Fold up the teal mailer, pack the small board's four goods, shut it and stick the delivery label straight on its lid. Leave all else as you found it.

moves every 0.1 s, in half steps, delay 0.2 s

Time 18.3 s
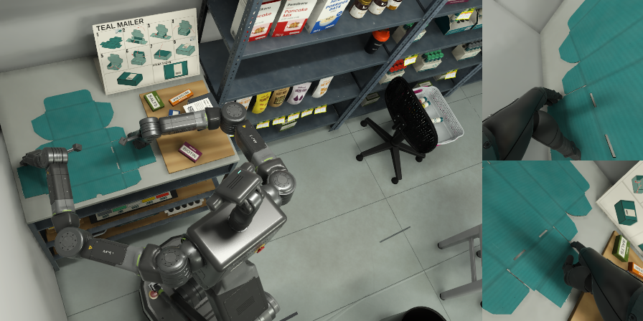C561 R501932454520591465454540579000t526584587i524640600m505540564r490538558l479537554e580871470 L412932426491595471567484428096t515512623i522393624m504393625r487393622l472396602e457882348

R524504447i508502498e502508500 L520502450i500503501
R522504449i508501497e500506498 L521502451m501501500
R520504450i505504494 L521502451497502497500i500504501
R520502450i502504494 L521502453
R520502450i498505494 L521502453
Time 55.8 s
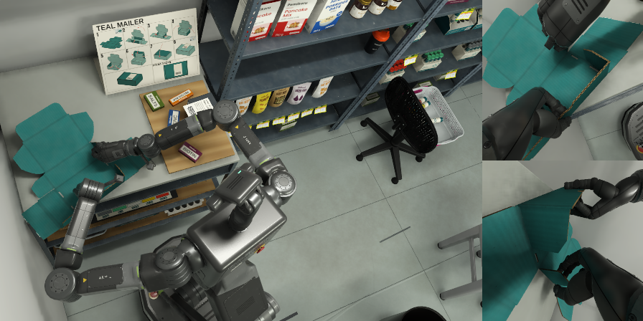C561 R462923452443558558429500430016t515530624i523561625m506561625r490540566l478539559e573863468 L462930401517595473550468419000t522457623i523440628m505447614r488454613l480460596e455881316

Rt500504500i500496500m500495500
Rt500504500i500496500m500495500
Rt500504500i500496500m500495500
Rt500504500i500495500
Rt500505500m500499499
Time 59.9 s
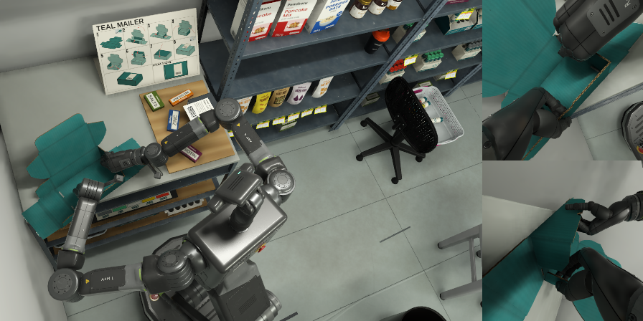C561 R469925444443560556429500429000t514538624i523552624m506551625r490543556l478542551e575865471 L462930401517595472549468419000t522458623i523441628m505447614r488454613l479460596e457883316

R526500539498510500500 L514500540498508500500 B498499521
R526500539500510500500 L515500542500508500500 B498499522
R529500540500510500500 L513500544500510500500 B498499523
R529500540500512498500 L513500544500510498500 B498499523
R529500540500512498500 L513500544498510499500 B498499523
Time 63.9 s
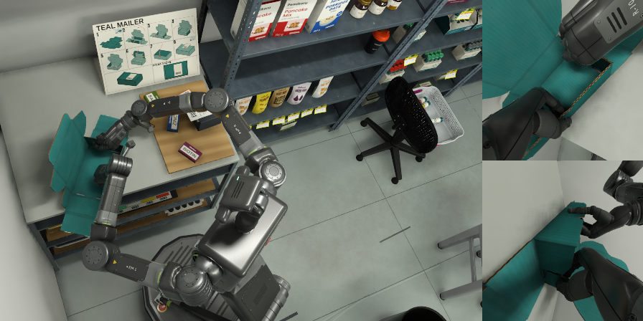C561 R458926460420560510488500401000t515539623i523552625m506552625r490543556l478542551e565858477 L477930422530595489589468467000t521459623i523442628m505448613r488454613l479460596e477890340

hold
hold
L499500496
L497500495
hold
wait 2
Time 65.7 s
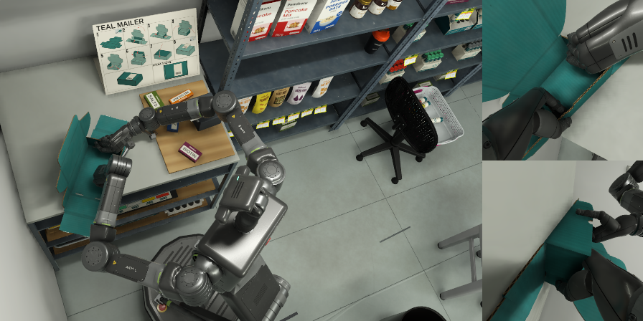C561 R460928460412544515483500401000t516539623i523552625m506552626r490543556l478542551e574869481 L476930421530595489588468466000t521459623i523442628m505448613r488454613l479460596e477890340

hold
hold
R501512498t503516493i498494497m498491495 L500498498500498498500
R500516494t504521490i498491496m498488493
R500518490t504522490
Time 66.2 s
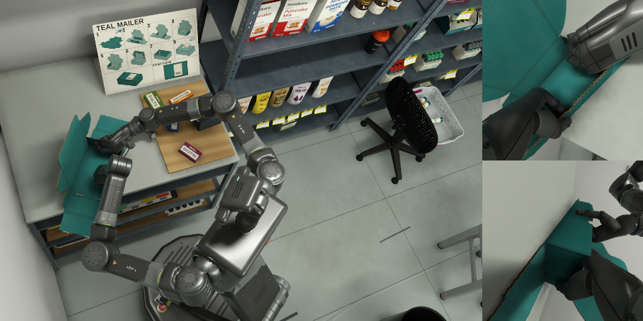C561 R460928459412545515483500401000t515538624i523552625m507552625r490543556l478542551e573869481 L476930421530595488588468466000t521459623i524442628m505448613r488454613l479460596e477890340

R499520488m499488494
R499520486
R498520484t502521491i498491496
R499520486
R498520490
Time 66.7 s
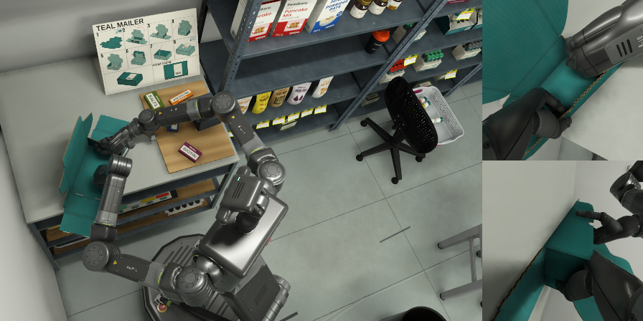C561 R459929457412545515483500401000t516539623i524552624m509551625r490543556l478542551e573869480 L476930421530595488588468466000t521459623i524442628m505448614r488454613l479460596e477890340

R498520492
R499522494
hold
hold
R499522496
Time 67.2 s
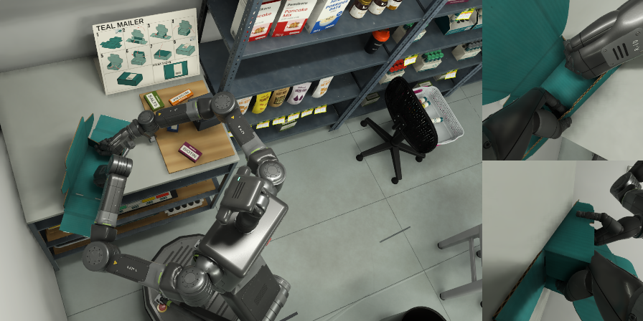C561 R459929456412546515483500401000t516539623i524552624m509551625r490543556l478542551e572870480 L476930421530595488589468466000t521459623i524442628m505448614r488454613l479460596e477890340

L498496499t499489496i500503499m500504498r501503498
L498494499t500498500i500501500m500501500r500501500
L498492499t500501500i500499500m500499500r500499500l500499500
L498490499t500501499i500498500m500498500r500498500l500498501
L498490499t500501499i500497500m500498500r500497500
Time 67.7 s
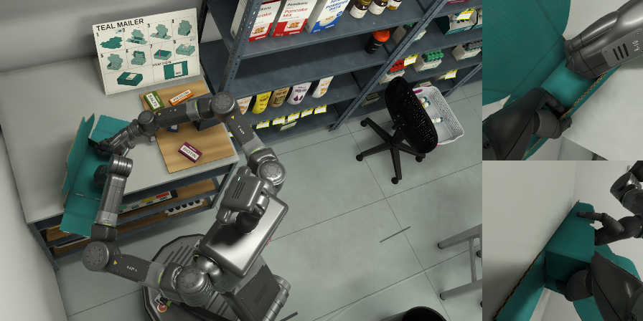C561 R459929456413546515483500401000t516539623i524552625m508551625r490543556l478542551e572869480 L476930421530595488589468467001t522460624i524441628m505448614r488454613l480460596e477890340

L498492500t500502499i500496500m500497500r499497500l500498501
L500482498501500504500t497510501i499489499m500487507r498488505l499487507
L498452499506500517500t494518501i499485496m500477509r499484506l497478510e488476495
R497522497 L495428497511500528500t494521501i498484496r500480506l496470511e482464494
L495416497513500534500t496514500i498487498m499480505r501485504l496474506
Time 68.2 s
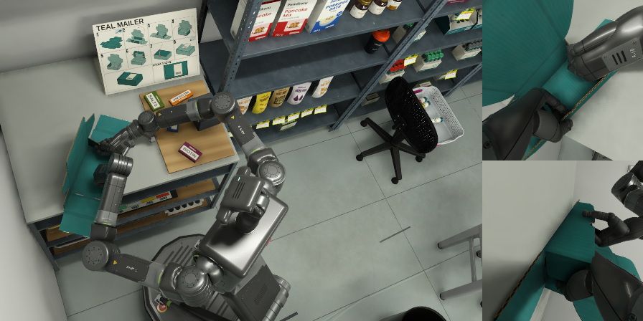C561 R459929456412546516483500402000t516539623i524552625m508550625r490543556l478542551e572870480 L476926421528595489589470467014t520467624i523437628m505439618r486445616l479452601e477889340

L493422498513500534500r501486502l497484502
L485432498513500536500t499502500i500498501m499494502r501492501l498492500
L477446498513500536500m500500501
L471458499513500536500i500501500m500503500r500498501l499498500
L468466502513500534500m500504500
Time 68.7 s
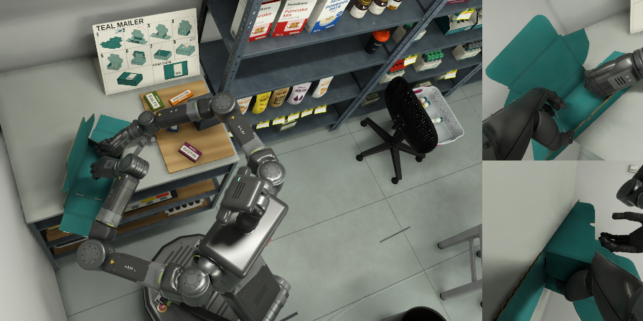C561 R459929456412546516482500402000t515539623i524552625m508550625r490543556l478542551e572870480 L473908421499600501594502465051t515484624i521422625m504416625r487423621l474421610e473881339

L465474501513500534500m500504500
L461478502513500536500m500504500e492486484
L455480501513500536500e491484480
L446484505512500532500
L432494507508500523500
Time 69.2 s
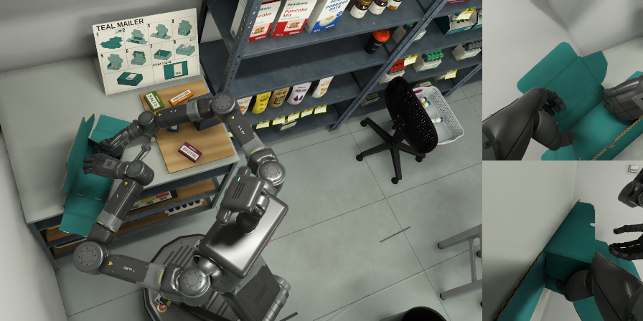C561 R459929456412546516482501402000t515539623i524552625m508550625r490543556l478542551e572870480 L464900422468594512588534467048t515484624i521422625m504421625r487422622l473420610e471877336

L424506511506500515500
L420512512
L423514513503500503500
L421514514e499496494
R500524498 L447510503500502500500e496492491
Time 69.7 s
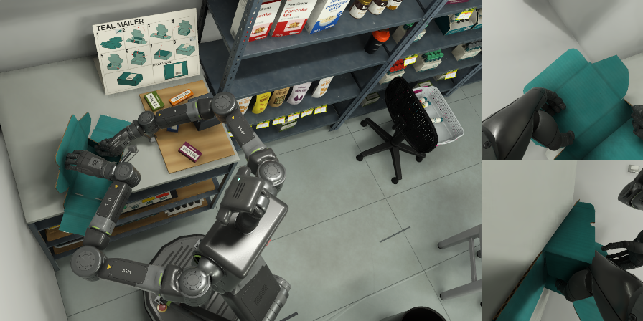C561 R459929456412545516482501402000t515539623i524552624m508550625r490543556l478542551e572870480 L447899424454587517582549469047t515484624i521422625m504423625r487422622l473420609e470876332

L510492481496508491500m499498501e492486475
L564478461491514482500m499497501r500498500e491486463
L593470450490518476500r500498500e490480461
L596474447487518474500
L593478444485518473500
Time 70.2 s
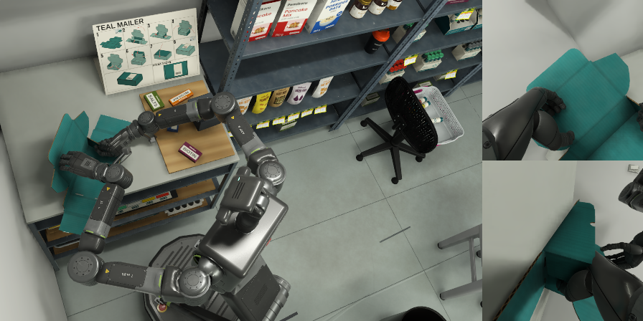C561 R459929456412545516482500402000t513539623i524552624m508551625r490543556l478542551e572870480 L445899422460590517583544464047t515484624i521422625m504423625r487422622l473420609e469874327

L587484437483520473500m501501500
L575494428479522472500r500501500e496484451
L561504423477522473500e497484445
L550508421477522473500
R498522499 L548512422476522471500
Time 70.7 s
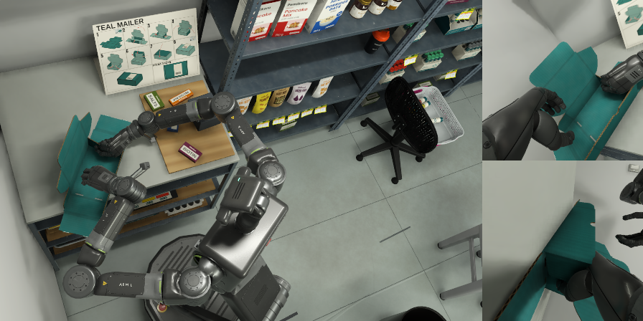C561 R459929456413546516482501402000t514539623i524553625m508551625r490543556l478542551e572870480 L469895405484598508582517445047t515484624i521422625m504422626r487421622l473420609e467871317

L548514422476522471500
L548514422475522473500
L546514420475522473500
L548514420475522473500
L548514422477522473500
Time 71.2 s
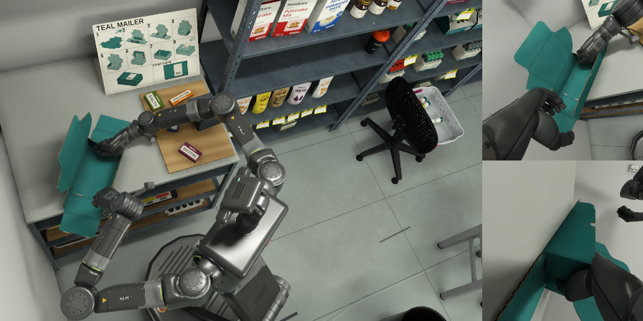C561 R459929456413546516482501402000t514539623i524553625m508551625r490543556l478542551e572870480 L482898384506599490571488430047t515484624i521422625m504422626r487422622l473420609e468869303

L541512434480520476500
L523508459
L507502486494504493500
R498524499 L500500500
hold
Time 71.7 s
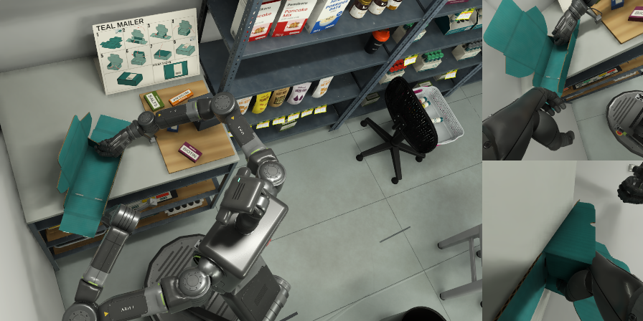C561 R459929456413546516482501402000t514539623i524553625m508551625r490543556l478542551e572870480 L492900369520594474557467425047t515484624i521422625m504422626r487422622l473420609e470869292

hold
hold
L497500503
L495502505
hold
hold
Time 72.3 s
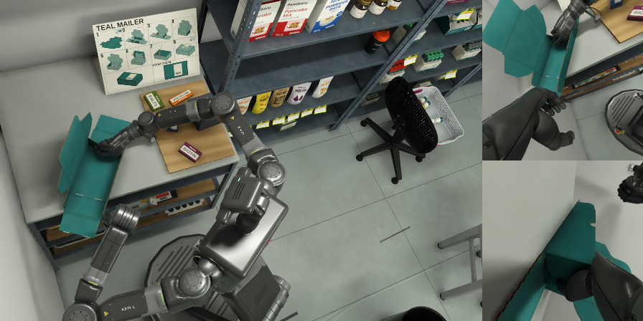C561 R459930456413546516482501402000t514539623i524553625m508550625r490543556l478542551e572870480 L492900369521594473556466425047t515484624i521422625m504422626r487422622l473420609e470869292

hold
Lt500492500i500491500m500508500r500509500l500508500
Lt499482501i500492501m499508502r498509501l499515500
Lt502471495i500484499m500515495r499515496l499515500
Lt505464486i501484498m500515494r500515495l500514498
Lt507465483i502484498m501515494r502515495l503513497
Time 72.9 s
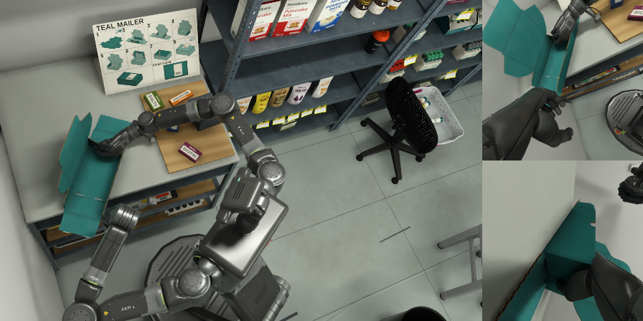C561 R459930456413546516482501402000t514539623i524553625m508550625r490543556l478542551e572870480 L492900369521594473556466425041t515478625i521416626m504428626r487428622l472427610e470869292

Lt507469477i502484496m501514492r502514494l504512496
Lt506476478i502484495m501513492r502513493l505512495
Lt505480479i502484494m500513491r502513492l505511494
Li502485493m500511490r502512491l504511494
Li501485492m500511490r501511491l504510493
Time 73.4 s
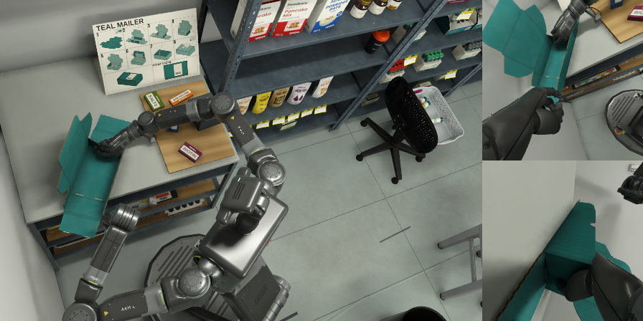C561 R459930456413546516482501402000t514539623i524553625m508550625r490543556l478542551e572870480 L492900369521594473556466425000t524425597i523389621m505452614r489453612l476450604e470869292

Lt500498499i501487491m500510489r501510490l504510492
Lt499500500i501488491m500509489r501509489l505508492
Lt504501499i501491492m500508488r501509489l508506491
L496524501502502501500i501490490m500507488r501508489l507503493e505504488
L496566499505506505500i501490490m500504490r501507488l506503493e513524470
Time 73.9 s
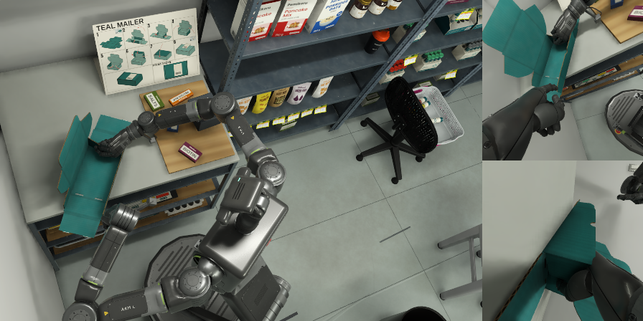C561 R459930456413546516482501402000t514539623i524553625m508550625r490543556l478542551e572870480 L492900369521594473556466425000t526416588i525368608m505468598r491469598l481468592e470869292

L493594498508508506500t499500500m500501492r501505490l505501495e520538458
L491594498510506508500t497500500m500499494r500503492l505500495
L484580500512506507500m500499495r500501493l505500495
L482572502512504507500t497500500m500499495l504500495
L474562504510504508500m500498495r500500495l504500495
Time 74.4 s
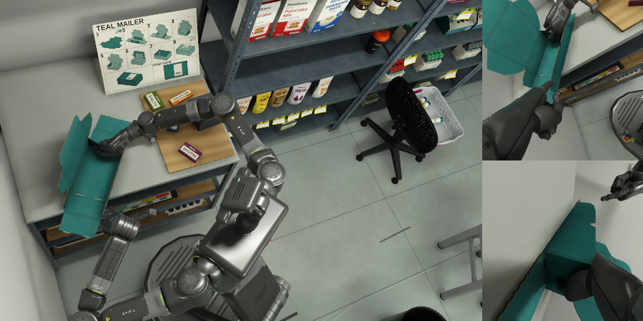C561 R459930456413547516482501402000t514539623i524553625m508550625r490543556l478542551e572869480 L490917369515596478554473421000t528417587i527357597m505473584r492476584l482472584e473875286

L465550507510506506500m500498496r499499495l504500495
L449532511507510504500m500498496r499499496l503500495
L437516514507512504500m500498496r499498496l503500495
L434504523507516504500m500498496r499498496l502500495
L437500535505520503500i499499498m500498496r499498496l502500495
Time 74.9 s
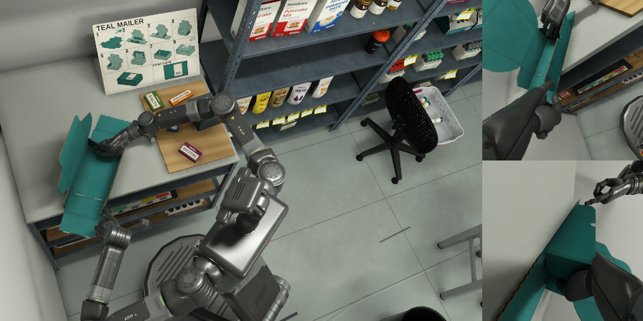C561 R459930456413546516482501402000t514539623i524553625m508550625r490543556l478542551e572870480 L482930370509598484550482415000t526417587i527357597m505470576r492475575l482473578e478879279

L443500545504528501500i498497495m500497496r499498496l502499496
L453500549502534501500i497496493m500497496r500498496l502499496
L463500549502536501500i497495493m500497496r500497497l502499496
L472500546502538500500m500497496r500497497l502499496
L484500541500538500500i500502504m500497497r499497497l501499496e484494541
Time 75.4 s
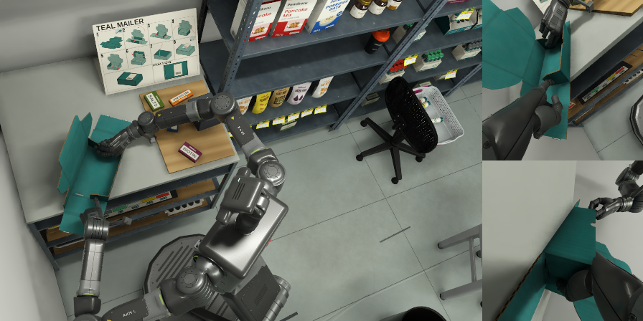C561 R459930456413546516482501402000t514539623i524553625m508550625r490543556l478542551e572870480 L468930379504599486530486406000t526417587i525356595m505466570r492472569l482472572e476880283

L493502539500540500500i503504506m500497497r499497497l501499496e486498541
L503502536500540500500i507504506m500497497r499497497l501499496e489502538
L512504532500540500500i509505506m500497498r499497497l501499496
L505502511502524501500i509504505r499497497l501498496
L486502479506496500500i506503502r499497497
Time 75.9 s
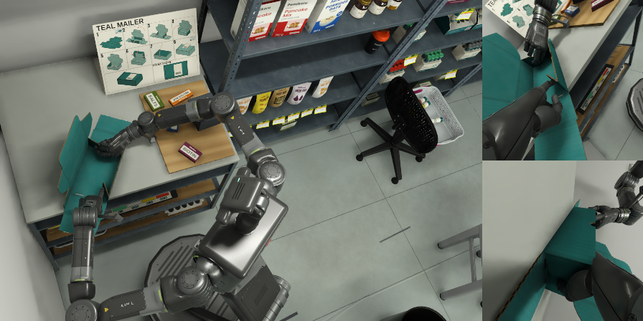C561 R459930456413547516482501402000t514539623i524553625m508550625r490543556l478542551e572870480 L465931388500599486500486401000t526417587i526357598m505461565r491468564l482471567e472880294

L472500445508472498500i501499499r499497497l500498497
L467498426506462499500i494495494r499497498l500498497
L467496411504460499500i492494494l500498497
L468494399502460500500i495495494l500498497
L454496408500468500500i499495494l500498497
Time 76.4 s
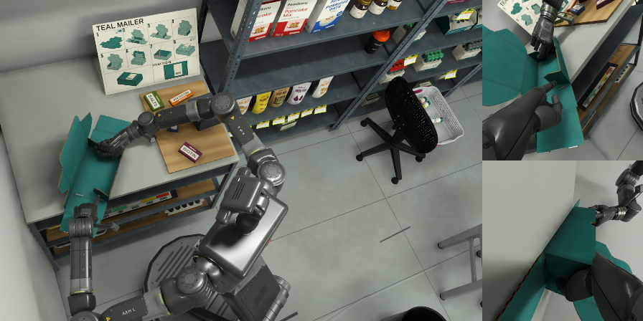C561 R459930456413546516482501402000t514539623i524553625m508550625r490543556l478542551e572870480 L462930379501600491508491401000t526417587i529359600m505460564r490463559l481468561e474879286

L430502441500482500500i501497496l500498497
L404510479l500498497
L390516507498504500500i500501501l500498497e476512545
L407512517498508500500i500502503l500497498e473510550
L450506513l500497498
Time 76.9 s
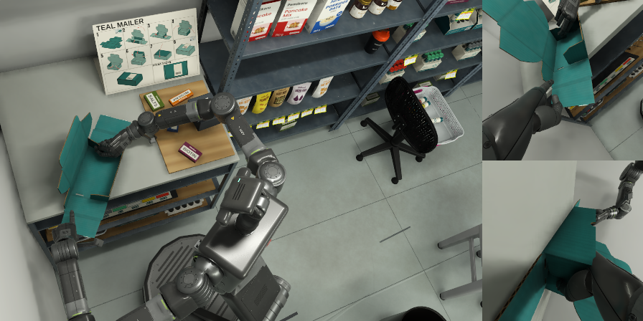C561 R459930456413546516482501402000t514539623i524553625m508550625r490543556l478542551e572870480 L446931363503600492526492404000t526417587i527354594m505460564r490462558l480465557e480875272

L485502506l500498499
Li500500499
Li500499498
Li500500499
hold
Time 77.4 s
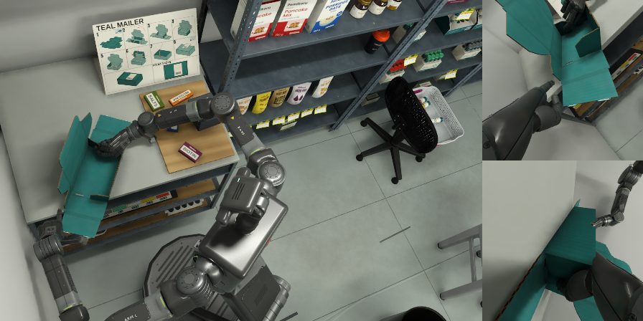C561 R459930456413546516482501402000t514539623i524553625m508550625r490543556l478542551e572870480 L436932365502600491523491403000t526417587i527356597m505460564r490462559l479462555e477876278

L496500517i500501501
L492502541
L503502553
L525500541
L548498525500498500500
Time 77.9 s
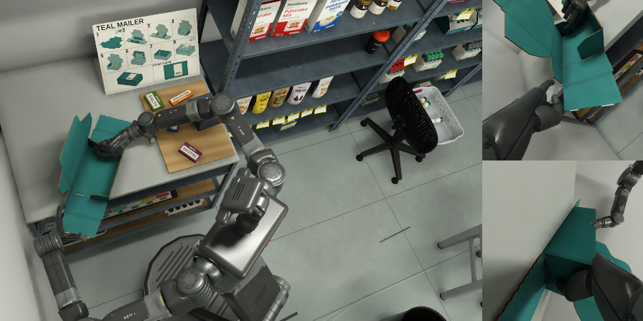C561 R459930456413546516482501402000t514539623i524553625m508550625r490543556l478542551e572870480 L436933369502600492523491403000t526417587i527357596m505460564r490462559l479462555e476877281

L562500517500494500500
L567500522500490500500
L565500535500486500500i502500501
L557500546500480500500i503502503
L549500556500478500500i505501502
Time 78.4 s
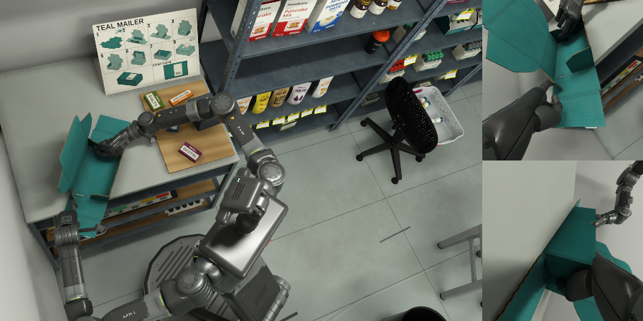C561 R459930456413546516482501402000t514539623i524553625m508550625r490543556l478542551e572870480 L447932375502600492527491404000t526417587i525357597m505460564r490462559l479462555e476878282

L535500563500474500500i506500500
L520502571500474498500i507497496e483516564
L502500574500472498500i505496494
L485500570500470500500i500496494
L485498533500484500500i495495494
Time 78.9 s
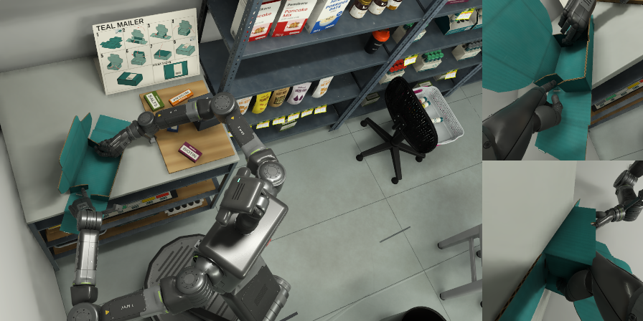C561 R459930456413546516482501402000t514539623i524553625m508551625r490543556l478542551e572870480 L458933388504600492546491412000t526417587i530358599m505460564r490462559l479462555e473882292

L504496466500510500500i490495494
L519488411500524502500i488495493
L521480387502522501500i489496493
L519476386505514503500i499498497
L521478387509510504500i506501501
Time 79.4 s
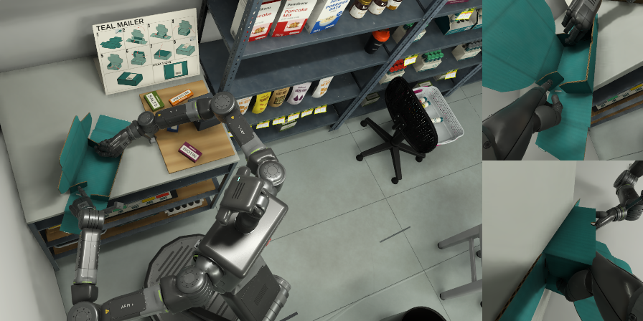C561 R459930456413547516482501402000t514539623i524553625m508551625r490543556l478542551e572869480 L459931388504600492550491414000t526417587i523353593m505459564r490462559l479462555e473882292

L529494402516506506500i508502503
L540518422525504510500i506502503
L546538445530504513500i503499499
L548544461530504513500
L545542472528502514500i501499499
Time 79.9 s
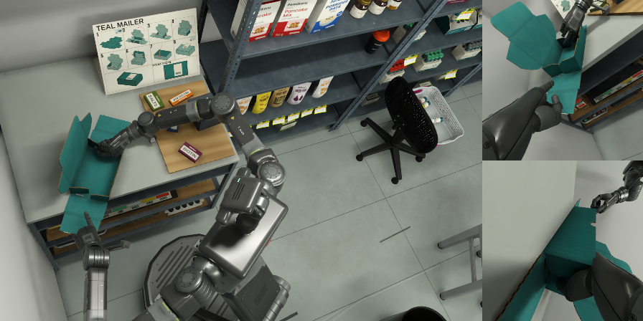C561 R459930456413546516482501402000t514539623i524553625m508550625r490543556l478542551e572870480 L466930362496600507543508410000t526417587i526356596m505459564r490462559l479462555e486872262

R499524502 L537536482523502511500
L530530486518502508500i500501501
L522524488517502508500
L522524488516502506500i500501501
L516518492512502505500i500502502
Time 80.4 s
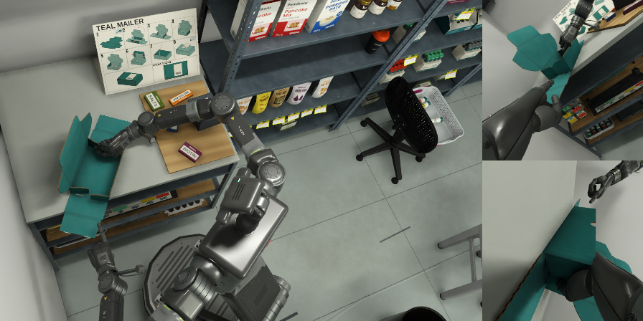C561 R459930456413546516482501402000t514539623i524553625m508551625r490543556l478542551e572870480 L476939356487595528539531413000t526417587i527355595m505459564r490462559l479462555e497867251

L508508498
hold
hold
hold
hold
hold
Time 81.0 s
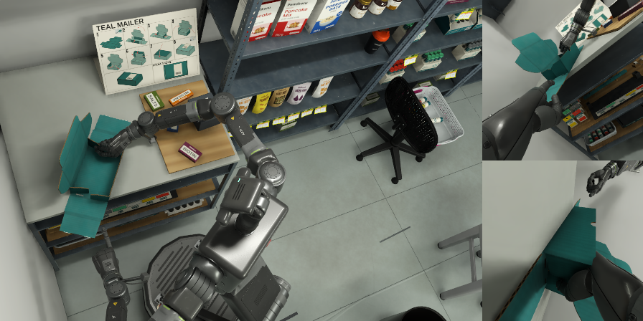C561 R459930456413546516482501402000t514539623i524553625m508551625r490543556l478542551e572870480 L479941354485593534537538415000t526417587i527357597m505459564r490462559l479462555e499867250

L497500505
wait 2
L499500504
Rt503515495i498493497m497492496
R498524500500498508500t502511497i498495498m497494497
R498524500500498510500t502508498i498496499m498496498
Rt502506498i499497499
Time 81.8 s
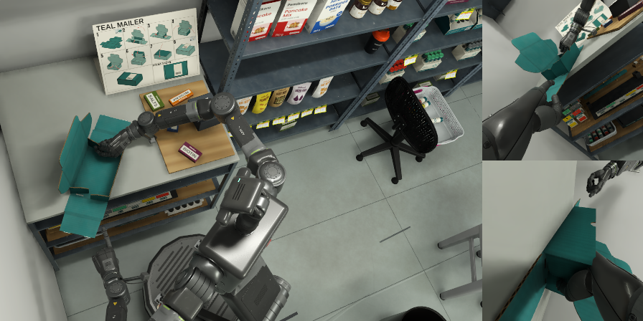C561 R459930456413546516482501402000t514539623i524553625m507551625r490543556l478542551e572870480 L479942354484593534537538415000t526417587i527357597m505459564r490462559l479462555e499867250

R497526503500500510500t502505499i499497499m500497498
R495526503t502504499i500498499r500500501l501499501
R495526503t502503500m500498499r500499502
R493526504r500499503l501499502
R493524504501498512500i500499500l501499502
